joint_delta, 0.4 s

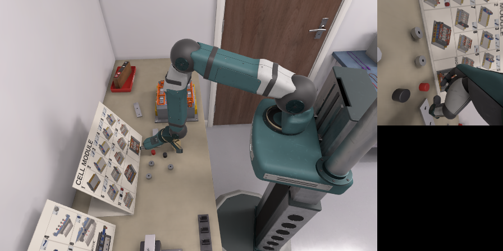R joints 4 71 108 -47 -47, 586 -50 33, 29 -46 -84, 85 53 1, 17, tips 17 25 106, 17 69 107, 7 44 74. Torso joints 845. Base. Camera 244 579 936, 16 -65 -74, -97 -22 -1

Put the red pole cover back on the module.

R493531476491491501t500500500i500500500m500500499 B500500500
